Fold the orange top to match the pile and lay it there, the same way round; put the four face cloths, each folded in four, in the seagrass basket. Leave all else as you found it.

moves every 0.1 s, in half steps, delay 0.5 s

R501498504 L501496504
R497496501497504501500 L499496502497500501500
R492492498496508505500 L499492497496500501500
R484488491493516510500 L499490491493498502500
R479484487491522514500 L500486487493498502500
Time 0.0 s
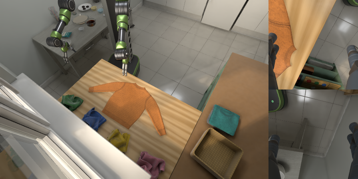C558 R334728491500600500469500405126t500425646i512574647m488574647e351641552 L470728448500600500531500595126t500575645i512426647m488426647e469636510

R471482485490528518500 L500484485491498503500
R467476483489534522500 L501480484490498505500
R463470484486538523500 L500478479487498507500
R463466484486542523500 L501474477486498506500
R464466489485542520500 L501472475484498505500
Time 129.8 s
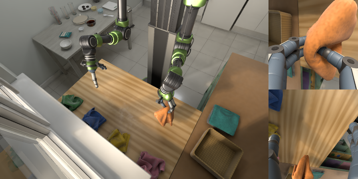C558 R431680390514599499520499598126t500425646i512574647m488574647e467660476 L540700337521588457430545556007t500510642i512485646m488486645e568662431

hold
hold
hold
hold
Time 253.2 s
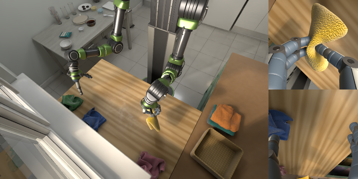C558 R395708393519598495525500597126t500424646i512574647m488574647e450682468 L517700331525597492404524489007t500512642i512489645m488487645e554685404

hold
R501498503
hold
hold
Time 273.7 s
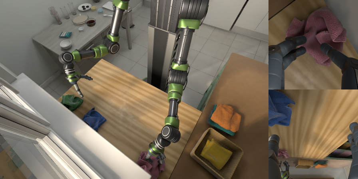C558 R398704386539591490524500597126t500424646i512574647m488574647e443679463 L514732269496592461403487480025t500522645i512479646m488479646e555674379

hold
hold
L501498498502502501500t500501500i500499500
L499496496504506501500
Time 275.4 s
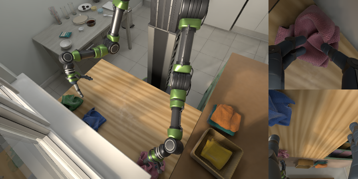C558 R398704386539591490524500597126t500424646i512574647m488574647e443679463 L510734263485595471401483497027t500523645i512479647m488479646e553660362

hold
L501496504
hold
hold
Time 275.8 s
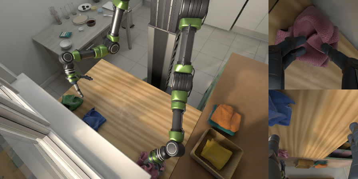C558 R398704386539591490524500597126t500424646i512574647m488574647e443679463 L511734262483595473402483500027t500523645i512479647m488479646e553657359

hold
R501500503
R501510503e497508497 L499506504e498500493
R501526503e497524497 L499522504e498518493
R501544503e497540497 L499542504e497530491
R499558502e499550497 L501558503e496534486
R499560502e499552497 L501560503500500500500e496536486
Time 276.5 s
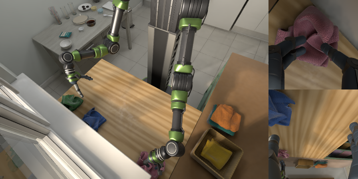C558 R398704386539591490524500597126t500424646i512574647m488574647e443679463 L511734262483595473402483500027t500523645i512479647m488479646e553657359

R499556502e499552497 L501556503e497540489
R501550503e497552497 L501548503e499548496
R501538503e495550494 L501536504e499558502
R501522503e495534494 Le499542504
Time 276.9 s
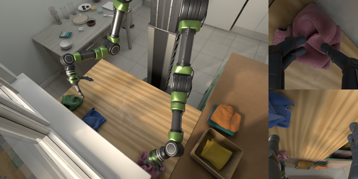C558 R399709386539591490524500597126t500424646i512574647m488574647e444682463 L510739263483595473402483500027t500523645i512479647m488479646e553660359

hold
hold
hold
hold
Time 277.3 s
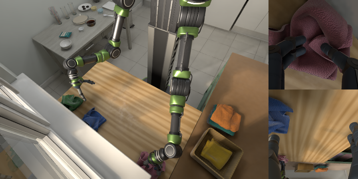C558 R398719386539591490524500597126t500424646i512574647m488574647e444691463 L510749262483595473402483500027t500523645i512479647m488479646e553668358

Lt500498500i500502500m500502500
L499500504t500496499i500503499
L497500503t500488496i500510497m500509497
L494500505t500480492i500516495m500515495
L494498505t500481491i500516494m500516494
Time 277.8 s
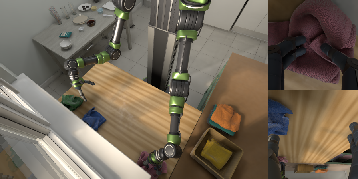C558 R398721386539591490524500597126t500424646i512574647m488574647e443695463 L510750263483595473402483500027t500523645i512478647m488479646e553674359

L494498505t500486494i500512496m500512496
L495498503i500508498m500508498
L495498503t500495499m500506499
L495498503t500494499i500506499m500506499
L494498505t500493498i500507498m500507498
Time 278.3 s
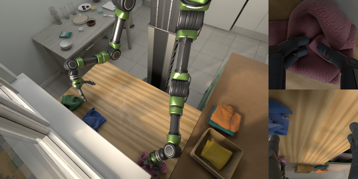C558 R398721386539591490524500597126t500424646i512574647m488574647e443695463 L510751263483595473402483500008t500512642i512487644m488487644e553673359

L494498505t500492497i500508497m500508497
Lt500492497i500509497m500509497
L497498503t500491496
Li500509496m500509496
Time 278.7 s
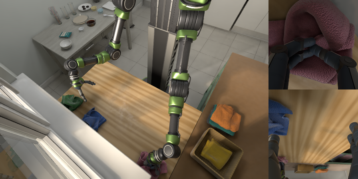C558 R398721386539591490524500597126t500424646i512574647m488574647e443695463 L509751263483595473402483500000t500502638i512496642m488495642e552673358

Lt500490496i500510496m500510496
Lt500490495
hold
Lt500489495i500511495m500511495
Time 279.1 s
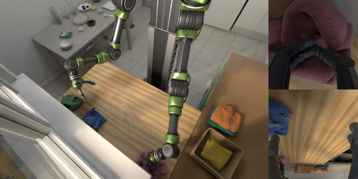C558 R398721386539591490524500597126t500424646i512574647m488574647e443695463 L508751263483595473402483500000t500502639i512496643m488496643e552673358

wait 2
L501492504t500489494m500512495
L501486504
L501480504t500494497i500507497m500507497
L501478503t500505502i500498500m500498500
L503482503499500497500t500518504i500486502m500486501
L505488504499500496500t500518504i500486502
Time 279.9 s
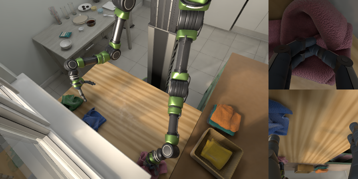C558 R398721386539591490524500597126t500424646i512574647m488574647e443695463 L507751263483595473402483500000t500500641i512497644m488496644e552672358

L507492504500500494500t500517503i500485502m500485502
L507494504499500491500
L508494502499500489500i500495500
L508494502500500487500t500502500
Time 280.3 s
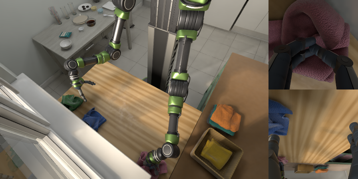C558 R398721386539591490524500597126t500424646i512574647m488574647e443695463 L508749263483595473402483500000t500502641i512496645m488496645e552674359

L508494502500500487500
L509494505499500489500
L509496505499500489500
L507496504
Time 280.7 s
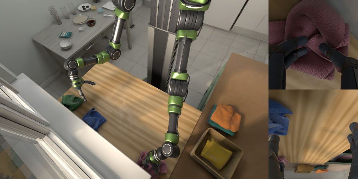C558 R398721386539591490524500597126t500424646i512574647m488574647e443695463 L508747263486595473401486500023t500521645i512481647m488481646e552675360

hold
hold
hold
L501498503501500498500
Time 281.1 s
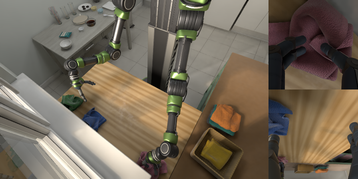C558 R398721386539591490524500597126t500424646i512574647m488574647e443695463 L510747263493596472400493500026t500523645i512479647m488479647e551675361

L501500503
L501504503
L501508503501500498500
L501508503
L499506502
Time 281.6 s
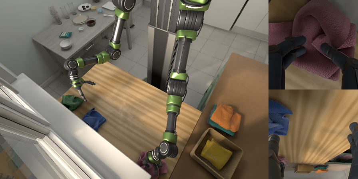C558 R398721386539591490524500597126t500424646i512574647m488574647e443695463 L511747263496596472400496500026t500523645i512479647m488479647e551676361

L499506502
L499504502
L501506503
L501506503
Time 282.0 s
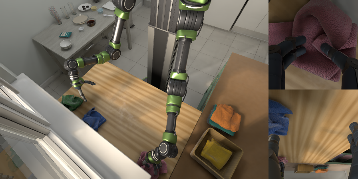C558 R398721386539591490524500597126t500424646i512574647m488574647e443695463 L511748263497596473400497500026t500523645i512479647m488479647e550675361

L501506503
L501506503
L501508504
L501508504
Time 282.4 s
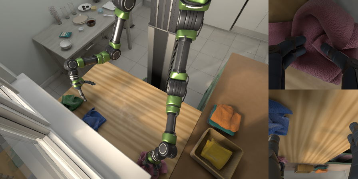C558 R398721386539591490524500597126t500424646i512574647m488574647e443695463 L511749263497596473400497500026t500523645i512479647m488479647e550674360

L501506504
L501506504
L501506504m500499500
L501496503
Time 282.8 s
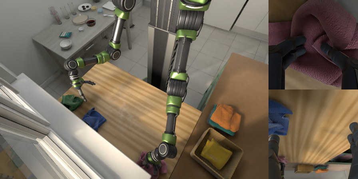C558 R398721386539591490524500597126t500424646i512574647m488574647e443695463 L511750263497596473400497500026t500523645i512479647m488479647e550673359

Lm500499500
hold
Lm500499500
hold
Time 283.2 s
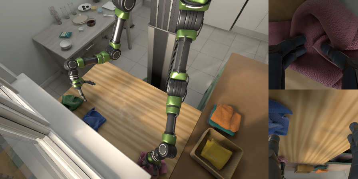C558 R398721386539591490524500597126t500424646i512574647m488574647e443695463 L511752263497596473400497500026t500523645i512479647m488479647e550672358

L501498504
Lt500498500i500502500m500501500
L499498504t500491497i500507498m500507498
L497498503t500483494i500513496m500513496
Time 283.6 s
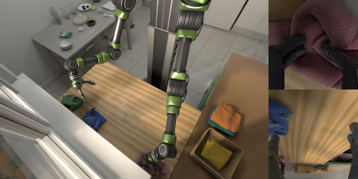C558 R398721386539591490524500597126t500424646i512574647m488574647e443695463 L511752263497596473400497500027t500523645i512479647m488479646e550672358

L494498505t500479491i500517494m500517494
L495498503t500484493i500514495m500514495
L495498503t500490496i500510497m500510497
L495498503t500493498i500506499m500509498
L494498505t500492498i500505499
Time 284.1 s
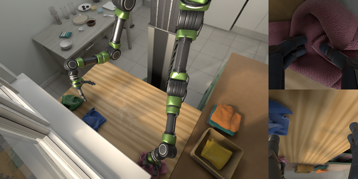C558 R398721386539591490524500597126t500424646i512574647m488574647e443695463 L511752263497596473400497500019t500518644i512482646m488482645e550672358

L494498505t500492497i500506498m500510497
L494498505t500491496i500507498m500511496
L495498503t500490495m500512495
L495498503i500507497
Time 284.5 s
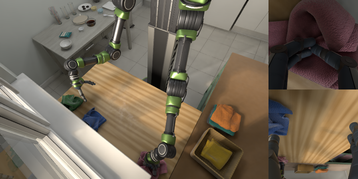C558 R398721386539591490524500597126t500424646i512574647m488574647e443695463 L510752263497596473400497500000t500504639i512496642m488491643e549672358

L495498503i500508497m500512495
hold
hold
Lt500490495i500508496
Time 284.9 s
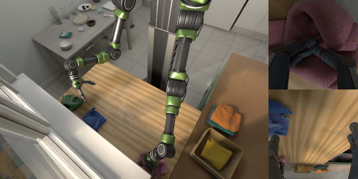C558 R398721386539591490524500597126t500424646i512574647m488574647e443695463 L509752263497596473400497500000t500503640i512497643m488492644e549671358

Lm500513494
hold
hold
L501492504
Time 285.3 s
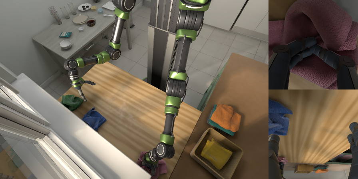C558 R398721386539591490524500597126t500424646i512574647m488574647e443695463 L508752263497596473400497500000t500503640i512497643m488493645e548671357

L503486505
L502480507
L502474507
L501470509
L501468509i500508496
L501468511
L502470513
L503472518
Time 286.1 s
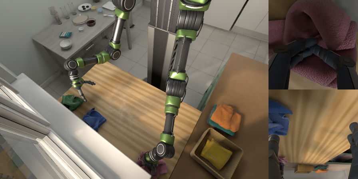C558 R398721386539591490524500597126t500424646i512574647m488574647e443695463 L508750263497596473400497500000t500503640i512497643m488493645e548672359

L503472518
L504474520
L504474520
L504480520
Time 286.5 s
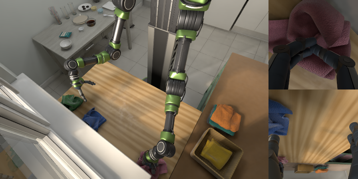C558 R398721386539591490524500597126t500424646i512574647m488574647e443695463 L508746264497596473400497500000t500503640i512497643m488493645e549675361

L503482518
hold
hold
hold
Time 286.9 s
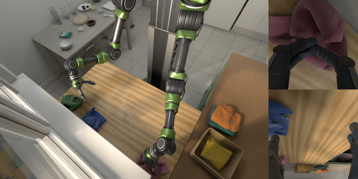C558 R398721386539591490524500597126t500424646i512574647m488574647e443695463 L508741267497596473400497500000t500503640i512497643m488493645e550679365

hold
hold
hold
L502498501
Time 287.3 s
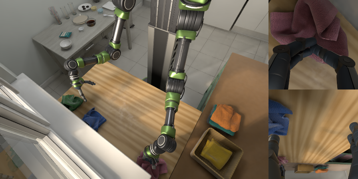C558 R398721386539591490524500597126t500424646i512574647m488574647e443695463 L509739269497596473400497500000t500503640i512497643m488493645e551682368

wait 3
L500496508499500502500
L499494516499502504500
L498494527498506506500
L497492530498508506500
L495492536498510506500
L494490540500510508500
L493490548499512510500
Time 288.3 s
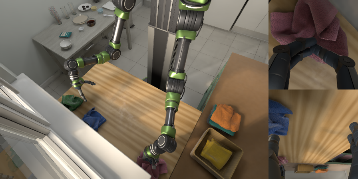C558 R398721386539591490524500597126t500424646i512574647m488574647e443695463 L509739269497596473400497500000t500503640i512497643m488493645e551682368

L492488552499512510500
L490488558498514512500
L489486562498516512500
L488486563498516514500
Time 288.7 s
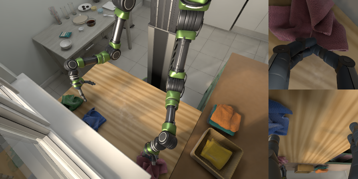C558 R398721386539591490524500597126t500424646i512574647m488574647e443695463 L508738274492596472400494505000t500503640i512497643m488493645e552686372

L488484563498516514500
L486484565498516514500
L487484563498516512500
L484484564497516510500
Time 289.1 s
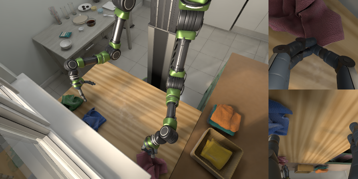C558 R398721386539591490524500597126t500424646i512574647m488574647e443695463 L506736283485595472402488512000t500503640i512497643m488493645e554691379

L484484564494514506500
L484484564492514504500
L484484564491512503500
L484484564492512504500t500489495
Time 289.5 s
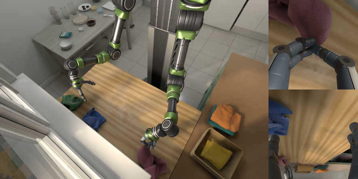C558 R398721386539591490524500597126t500424646i512574647m488574647e443695463 L504734293475593472404480521000t500503640i512497643m488493645e556695387

L482484565492512504500
L482482564492514504500
L480482563491514503500i500509496m500513494
L481482561491512503500
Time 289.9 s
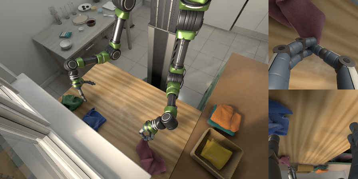C558 R398721386539591490524500597126t500424646i512574647m488574647e443695463 L501731303469591472407478530000t500503640i512497643m488493645e558699395

L480482563491512503500
L480480563492512504500
L480480563492514504500t500489494
L479482560492514504500
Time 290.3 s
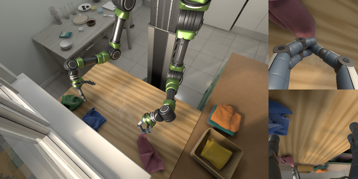C558 R398721386539591490524500597126t500424646i512574647m488574647e443695463 L498729314465589470410478538000t500502640i512497643m488493645e559702404

L479482560491512503500
L477480560491512503500
L477480560491512503500
L476478557490512505500
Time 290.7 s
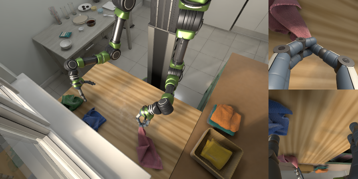C558 R398721387539591490524500597126t500424646i512574647m488574647e443695463 L494726324461586468413478545000t500502641i512497643m488493645e561704412

L476478557490512505500
L474478555488512505500
L474478555489512503500
L474478557489512503500
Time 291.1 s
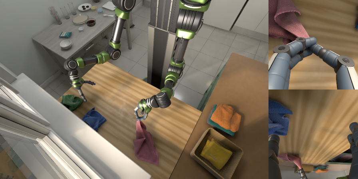C558 R398721386539591490524500597126t500424646i512574647m488574647e443695463 L491722334457584466417479552000t500502641i512497643m488493645e562705418

L472476556489512503500
L472474556489510503500m500513494
L471474554489510503500
L471474554489510503500
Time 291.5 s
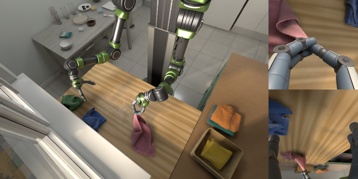C558 R398721387539591490524500597126t500424646i512574647m488574647e443695463 L486719343453581464422481559000t500502641i512497643m488493645e565705424

L471476554487512502500
L471476552489510503500m500513494
L472476548489510503500
L474478542491510503500
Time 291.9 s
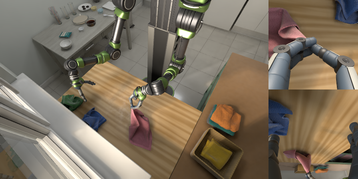C558 R398721387539591490524500597126t500424646i512574647m488574647e443695463 L481715352450578461426484565000t500502641i512497643m488493645e567706429

L476480536491508503500
L479482533493508502500
L482484530493506502500
L486486525493506502500
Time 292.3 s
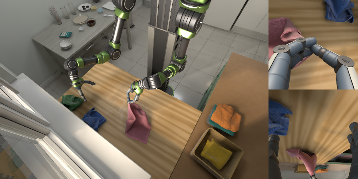C558 R398721387539591490524500597126t500424646i512574647m488574647e443695463 L476711361447574459430488570000t500502641i512497643m488493645e570705432

L490488520
L494492513
hold
hold
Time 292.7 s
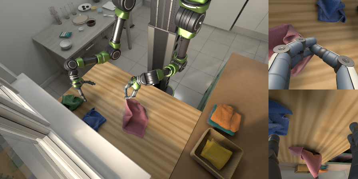C558 R398721387539591490524500597126t500424646i512574647m488574647e443695463 L472708367444571458433491574000t500502640i512497643m488494645e571705433

hold
hold
hold
hold
